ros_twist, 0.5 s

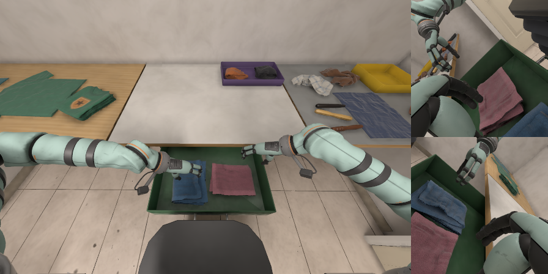R 381 -177 872, 4 13 -99, 32 94 14, 60, tips 13 3 105, 18 76 105, 4 76 105. L 330 60 843, 1 -17 -99, -13 98 -17, 60, tips 13 -3 105, 18 -76 105, 3 -76 105. Base. Head 0 45. Camera 156 0 1328, 58 0 -81, 0 -100 0

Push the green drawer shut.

right_twist: {linear: {x: -0.062, y: -0.091, z: -0.010}, angular: {x: 0.52, y: -0.22, z: -0.26}}
right_gripper: {position: 0.044}
right_thumb: {thumb_x: 0.000, thumb_y: 0.009, thumb_z: 0.000}
right_index: {index_x: 0.000, index_y: -0.015, index_z: 0.000}
right_middle: {middle_x: 0.000, middle_y: -0.014, middle_z: 0.000}
left_twist: {linear: {x: -0.001, y: -0.001, z: 0.000}, angular: {x: 0.00, y: 0.00, z: 0.00}}
left_gripper: {position: 0.060}
left_thumb: {thumb_x: 0.000, thumb_y: 0.000, thumb_z: 0.000}
left_index: {index_x: 0.000, index_y: 0.000, index_z: 0.000}
left_middle: {middle_x: 0.000, middle_y: 0.000, middle_z: 0.000}
cmd_vel: {linear: {x: 0.000, y: 0.000}, angular: {z: 0.000}}
head: {pan: 0.00, tilt: 0.00}
